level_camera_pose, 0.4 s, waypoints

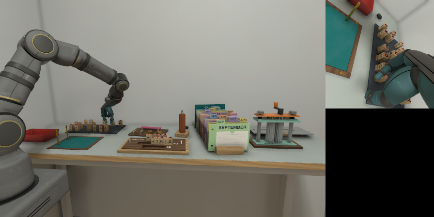R -270 214 835, 5 100 5, -83 1 56, 13, tips 13 21 104, 13 58 105, 5 36 62. Base. Camera 292, 0 18 98, 100 2 0
R433554459505600505417501556013t500500500i500500500m500500500 B500500500

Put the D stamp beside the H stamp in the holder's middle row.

R406554476500600501400500508014i500499500
